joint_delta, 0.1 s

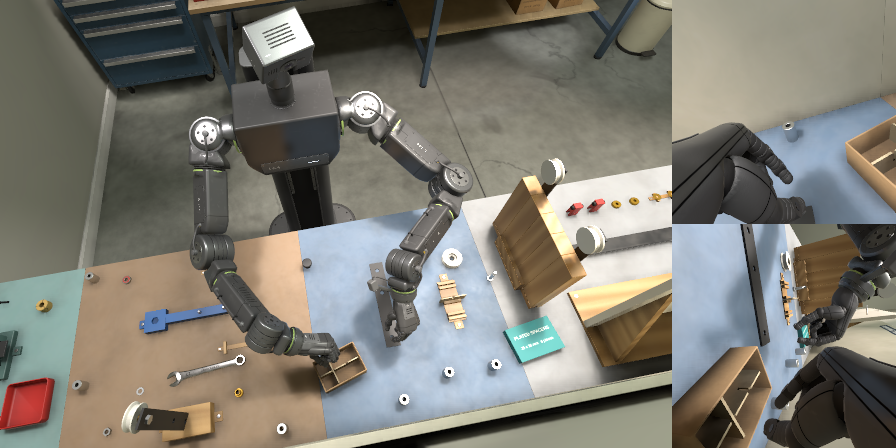R joints 60 13 -44 63 78 -63 -89, 664 6 93, 56 22 -80, -27 96 8, 5, tips 13 27 104, 13 52 105, 5 36 62, -8 34 55, -18 32 50. L joints 61 45 -62 98 43 -63 74, 623 172 86, 13 -36 -92, -96 -27 -3, 7, tips 13 -25 105, 13 -53 105, 5 -37 62, -8 -34 55, -18 -33 50. Torso joints 702. Base. Camera 827 41 1098, -48 4 -88, 17 98 -5

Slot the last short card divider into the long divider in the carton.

Rt500500500i499500500m500500499r500500500l500500499 L473626513522627597374499t500500500i500501500m500500499r500500499l500500500
